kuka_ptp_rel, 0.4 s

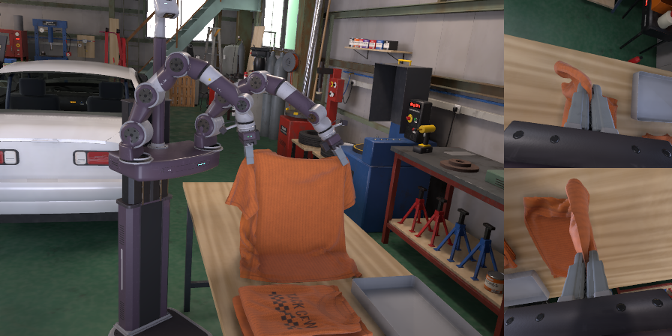R joints -36 18 12 93 7 48 -25, 408 87 1199, 8 16 -98, -83 55 3, 7. L joints 17 32 18 68 -25 30 -123, 626 411 1197, 45 36 -82, 79 -59 18, 7. Torso joints 847. Base. Camera 1572 -1201 1654, -64 72 -27, 73 68 7

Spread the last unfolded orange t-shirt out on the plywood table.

R: PTP_REL {A1 3.57, A2 2.14, A3 -0.69, A4 -2.79, A5 0.59, A6 1.69, A7 -3.77}
R: GRIP(3.9)
L: PTP_REL {A1 -2.41, A2 4.57, A3 -2.26, A4 -5.21, A5 -0.09, A6 3.54, A7 1.39}
L: GRIP(4.6)
SET_base({forward -24.3, left 15.3, turn_left 0.06})
